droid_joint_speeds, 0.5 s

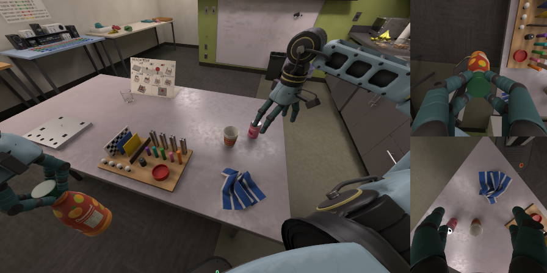R joints 11 103 4 112 -72 100 113, 374 -415 1115, 0 0 -100, 0 100 0, 112, tips 19 -66 131, 19 66 131, -19 66 131, -19 -66 131. L joints 109 55 -81 118 -68 106 26, 376 186 1147, -1 0 -100, 74 -67 -1, 16, tips 19 16 130, 19 -16 130, -19 -13 130, -19 12 130. Torso joints 722. Base. Camera 127 -37 1425, 64 -31 -71, -43 -90 0

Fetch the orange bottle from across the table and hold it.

[0.01, 0.00, -0.01, 0.00, 0.00, 0.00, 0.00, 0.00, 0.000, 0.000, 0.000, 0.000, 0.000, 0.000, 0.000, 0.000, 0.000, 0.000, 0.000, 0.000, 0.00, 0.00, 0.00, 0.00, 0.00, 0.00, 0.00, 1.00, 0.000, 0.000, 0.000, 0.000, 0.000, 0.000, 0.000, 0.000, 0.002, 0.000, 0.000, 0.000, 0.000, 0.023, 0.031, -0.022]
